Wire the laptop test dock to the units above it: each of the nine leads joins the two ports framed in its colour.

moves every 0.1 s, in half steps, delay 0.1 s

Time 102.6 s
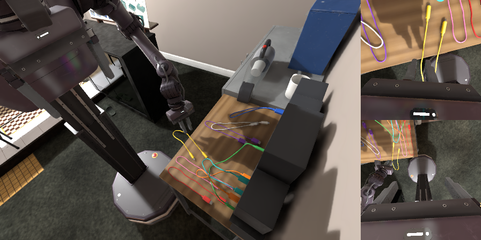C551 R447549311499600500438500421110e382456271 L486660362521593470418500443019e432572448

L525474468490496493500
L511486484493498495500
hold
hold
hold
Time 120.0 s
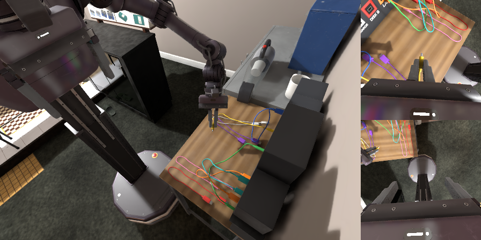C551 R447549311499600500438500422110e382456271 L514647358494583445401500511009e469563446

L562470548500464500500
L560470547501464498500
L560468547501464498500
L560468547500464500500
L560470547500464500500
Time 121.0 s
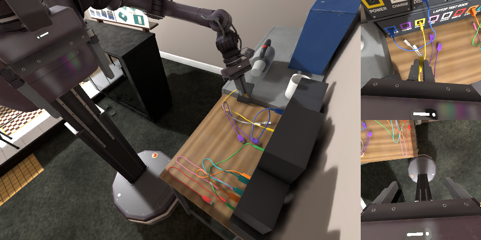C551 R447549311499600500438500421110e382456271 L550631385531583454417500445009e464558453

L575474518500466500500
L582482487501470498500
L584490461501476498500
L572494453501484498500
L558498455500490500500
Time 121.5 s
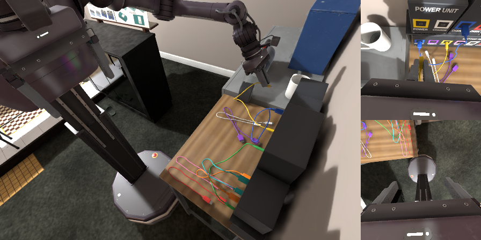C551 R447549311499600500438500422110e382456271 L572626386543583465436500423009e476559445

L542498464
L528498473
L512498486501500498500
hold
hold
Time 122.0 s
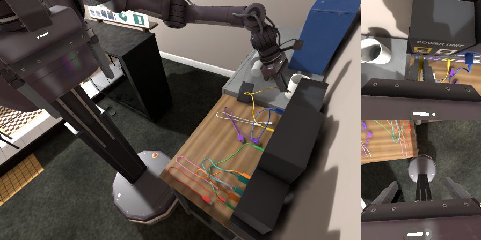C551 R447549311499600500438500421110e382456271 L584626378544583467440500420009e485562433

hold
hold
hold
hold
L500496497502500501500
L502494494
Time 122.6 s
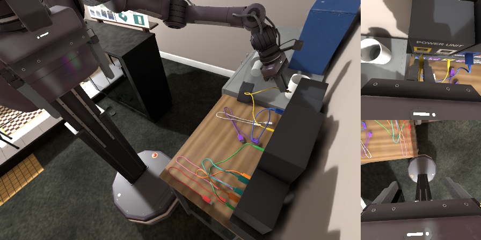C551 R447549311499600500438500422110e382456271 L584626377544583467440500420009e485562433

L503496492500500503500
L503498495
L505496493
L505498493
L506496492
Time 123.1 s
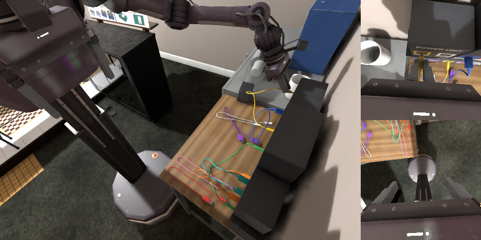C551 R447549311499600500438500421110e382456271 L586626376543584468440500420009e487562430

L511496488
L516496484
L517494483
L521494481
L521494481
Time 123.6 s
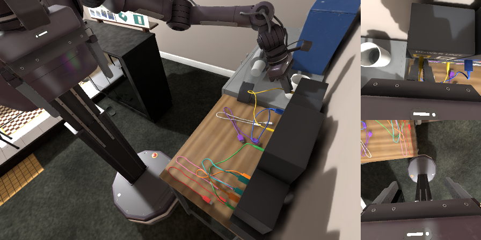C551 R447549312500600500438500421110e382456271 L587626375542585469440500420009e490562426

L523494482
L523492482
hold
hold
L510494490
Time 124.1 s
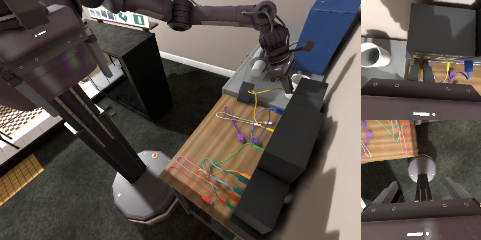C551 R446549312500600500438500421110e382456271 L587626375540586469440500420009e491562424

L498496499
L494496501
L493496500498500496500
hold
hold
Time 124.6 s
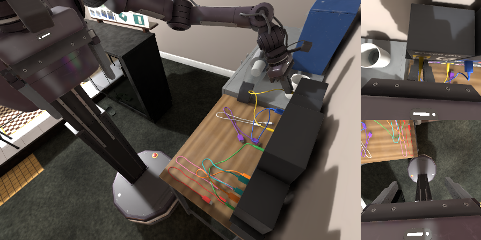C551 R448549311499600500438500422110e382456271 L587626375543585468440500420009e489562428

hold
hold
L496494499500500500511
L498496499
hold
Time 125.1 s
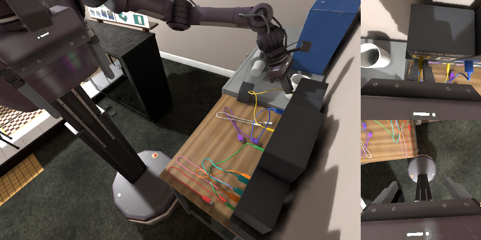C551 R447549311499600500438500422110e382456271 L587626375543584468440500420009e488563428

hold
hold
L497496500
hold
hold
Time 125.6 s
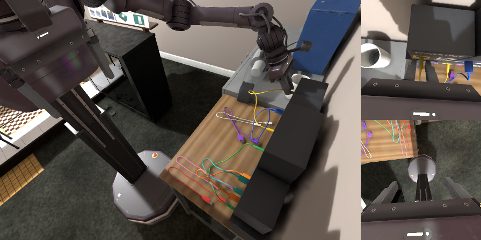C551 R447549311499600500438500421110e382456271 L587626375543584468440500420020e489562428

hold
hold
L494496501
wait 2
L496498499
hold
L494494501
L480478511
L461464521500504500500
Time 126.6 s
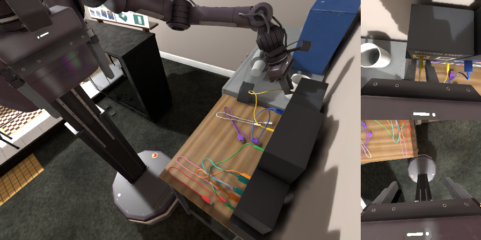C551 R447549311499600500438500421110e382456271 L587625375543584468440500420020e488562429

L433464529498510499500
L411472530497516498480e440492568
L397486525497524498500e425508558
L395502521495528497500e422514548
L401526509495530497500
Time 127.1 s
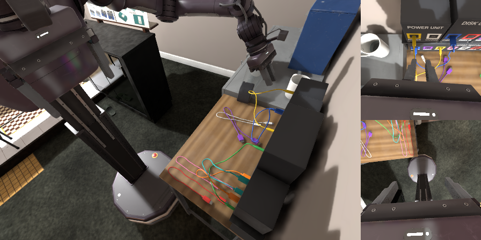C551 R447549311499600500438500421110e382456271 L568618382540583462431500428020e475560445

L409550495495530497500
L422570482495530497500e451530500
L436582472495530497500e469532488
L446586465495530497500
L453586460497528498500
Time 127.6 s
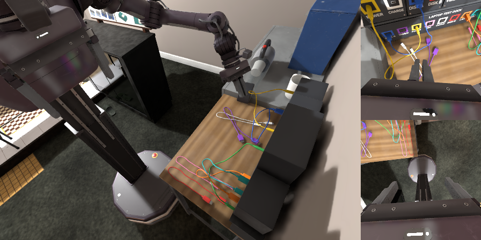C551 R447549311499600500438500422110e382456271 L545633379530580448413500451000e459566449

L468584451497528498500
L486582444495528497530
L500572437496524499500
L508560437497518500500
L510542448498510499500
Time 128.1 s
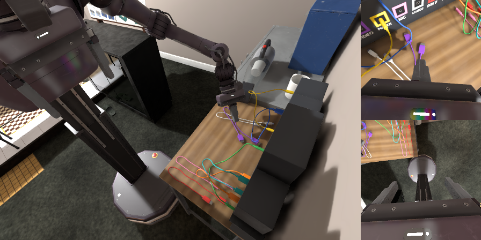C551 R447549311499600500438500421110e382456271 L539657365516577438403500475000e466574438

L505526462
L501508481
L498500496
hold
L497498500
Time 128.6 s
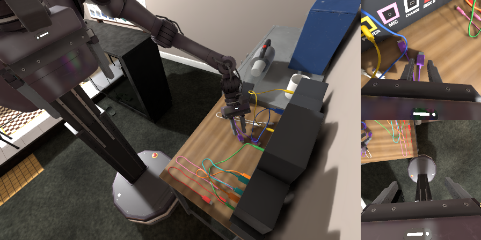C551 R447549311499600500438500421110e382456271 L541664356513576437402500480030e471578429

hold
hold
hold
L498498499
hold
hold
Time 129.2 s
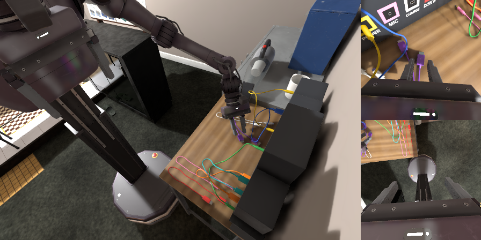C551 R447549311499600500438500422110e382456271 L541664356513577437402500479030e471578429

hold
L500502493500498500500
L501508484500494500500
L500512486
L499512494
L498506499
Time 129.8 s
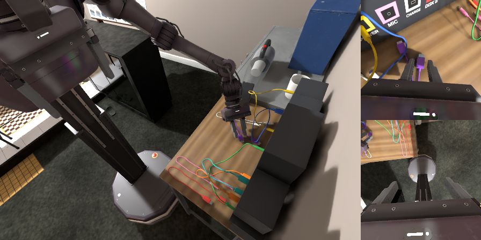C551 R447549311499600500438500421110e382456271 L542666354515576437403500477030e471579426

hold
L497498500
L497498500501500498479
hold
hold
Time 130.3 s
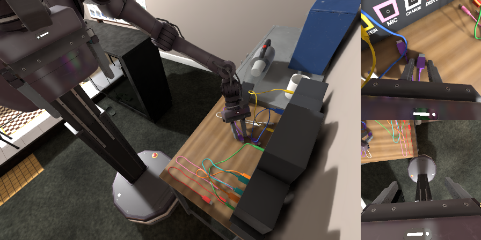C551 R447549311499600500438500421110e382456271 L542667354515577438403500477030e471579426

hold
hold
hold
hold
hold
L495476507500492500500
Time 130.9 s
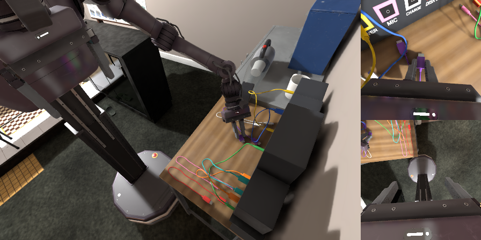C551 R447549311499600500438500421110e382456271 L542667354515577438403500477018e471579426

L494452515500486500500
L493430527500480500500
L495420538500474500500
L502422553500470500500e456482549
L513434565498468499500
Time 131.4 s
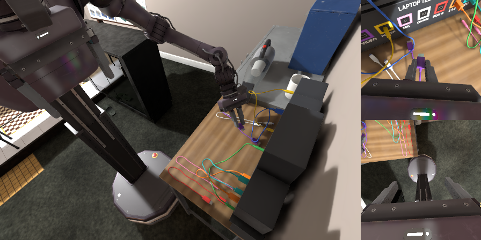C551 R447549311499600500438500421110e382456271 L541651361526577442409500459018e463576437

L527460570498468499500
L542488566500466500500
L560518547500466500500
L573536522500468500500
L577532488500470500500
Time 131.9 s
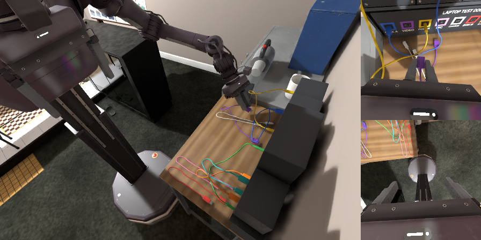C551 R447549311499600500438500422110e382456271 L553648377543577452426500433018e456575442

L575520462500474500500
L565512455501482498500
L551506458501488498500
L537502468
L527500480500498500500
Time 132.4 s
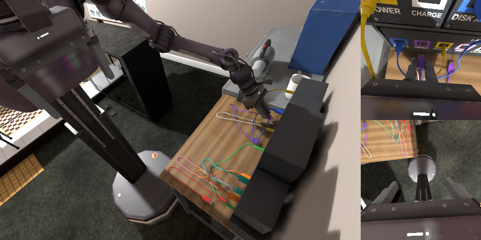C551 R447549311499600500438500422110e382456271 L572653368551577461440500420018e467581426

L512500489
L501498496
hold
hold
hold
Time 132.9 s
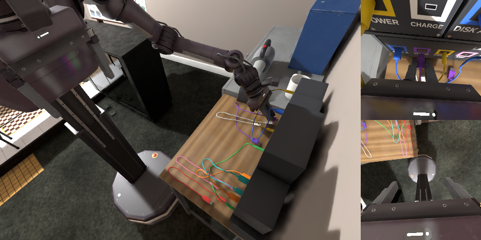C551 R447549311499600500438500421110e382456271 L575653366551577461440500420018e471581422

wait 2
L500496497
L501496496
L502498494
L505498493
L506496495
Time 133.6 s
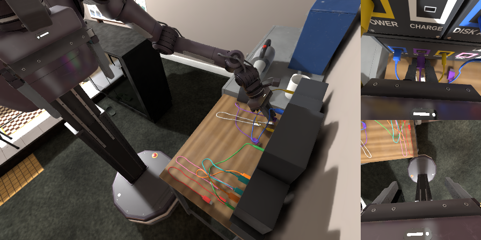C551 R447549311499600500438500422110e382456271 L576653365551577461440500420018e472581421

L506496495
L509496491
L515496486
L521494483
L527494480
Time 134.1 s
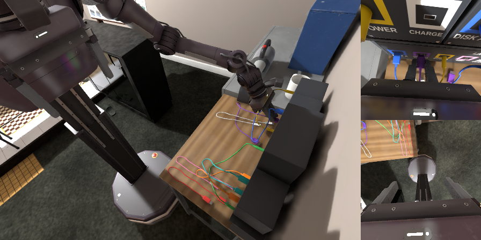C551 R447549312500600500438500421110e382456271 L577653364550578462440500420018e474581419

hold
L523494482
hold
hold
hold
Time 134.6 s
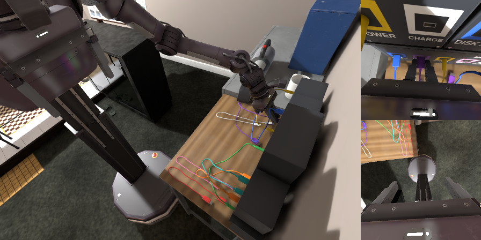C551 R447549312500600500438500421110e383456271 L578653363549579463440500420018e476580417

L507494493
L498496499
L494496501
hold
L496496499
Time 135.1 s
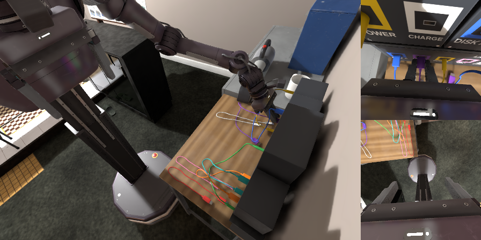C551 R448549311499600500438500422110e382456271 L578653363551577462440500420018e474581419

hold
hold
hold
L496496499500500500511
L498496499
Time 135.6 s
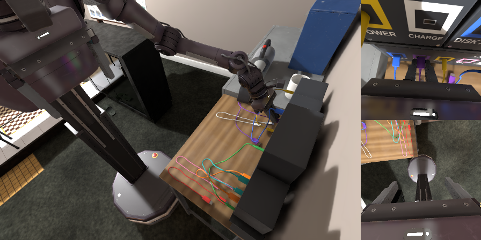C551 R447549311499600500438500422110e382456271 L578653363551577461440500420018e474581419

hold
L497496500
hold
hold
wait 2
L484480509
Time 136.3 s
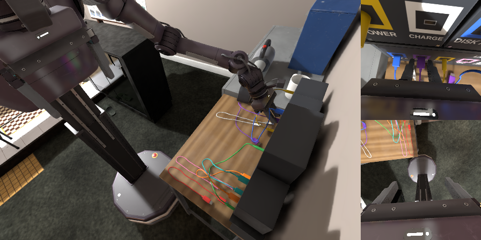C551 R447549311499600500438500421110e382456271 L578653363551577462440500420029e474581419

L468464521
L449466535
L432474545502500501487
L420486551505500506500
L416498554511500512500
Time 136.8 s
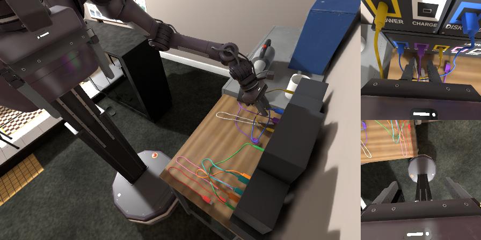C551 R447549311499600500438500421110e382456271 L568647371551577462440500420029e465580430

L413506554513500516500
L412510556515500520500
L414524552516500523500
L418538548516500523500
L429548538515500520500
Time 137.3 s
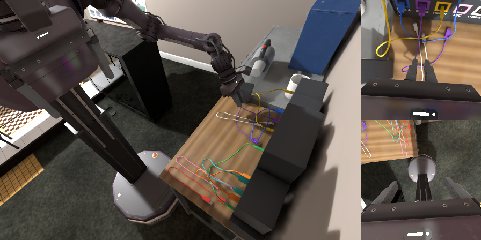C551 R447549311499600500438500422110e382456271 L545649386537589472440500420016e453575443

L441552529513500516500
L455546519509500511500
L469532513506500509500
L484516506
L494504501
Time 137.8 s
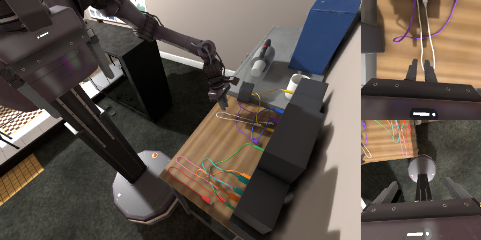C551 R447549311499600500438500421110e382456271 L530662393524595482440500420016e451575444

hold
hold
L503506495501498498500
L509516491501496498500
L507520490500496500500
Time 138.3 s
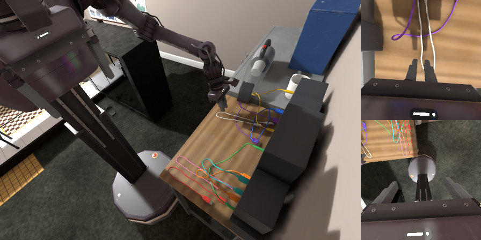C551 R447549311499600500438500421110e382456271 L531663393524595483441500419016e451576443

L509518491
L503516495
L502512497
hold
hold
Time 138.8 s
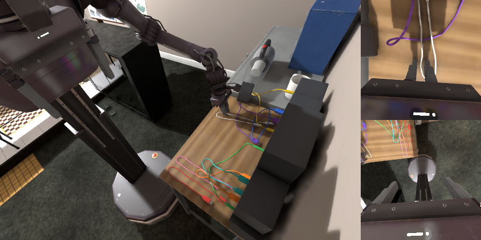C551 R447549311499600500438500422110e382456271 L533669391524596483442500418016e453578440

L497498500500498500484
hold
hold
hold
hold
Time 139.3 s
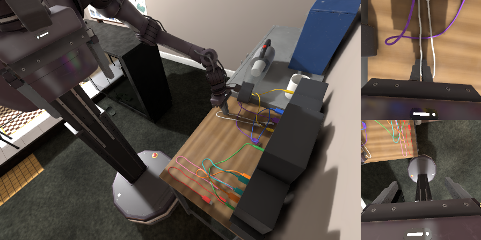C551 R447549311499600500438500421110e382456271 L533669391524596483443500418002e453578440

hold
L480484508500496500500
L461466517500492500500
L445452520500490500500
L437442517500486500500
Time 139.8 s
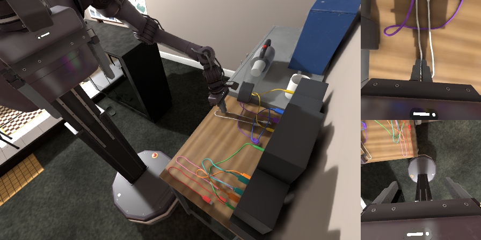C551 R447549311499600500438500421110e382456271 L529665393525596484445500416002e449577443

L437438507500484500500
L437438495500482500500
L435444484500480500500
L431454473500478500500
L429474462500474500500
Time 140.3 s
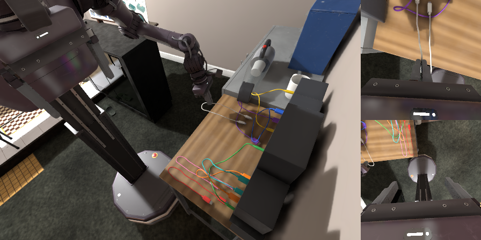C551 R447549311499600500438500422110e382456271 L512649393527596488459500409002e432572449

L427492454500472500500
L428504450500472500500
L430512446500472500500e500482517
L435526447500474500500
L441540451500476500500
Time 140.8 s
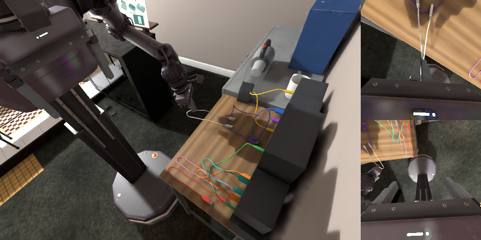C551 R447549311499600500438500421110e382456271 L492647380529596496485500401002e422570448

L449552454498478499500
L454558458498482499500
L459554464500484500500
L461546468500486500500
L468536473500490500500
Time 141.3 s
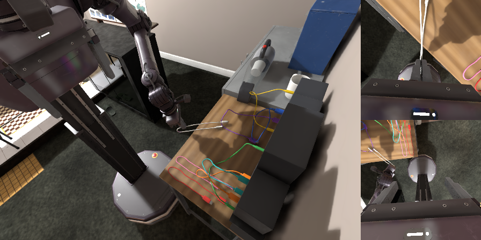C551 R447549311499600500438500421110e382456271 L479662369530596502505500400002e443573448

L477524481500494500515
L487512491
hold
hold
hold
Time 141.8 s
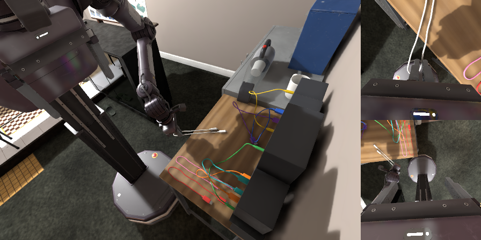C551 R447549311499600500438500421110e382456271 L475668365530595504510500401014e446577442

hold
hold
hold
L498494499
L503478500500502500500
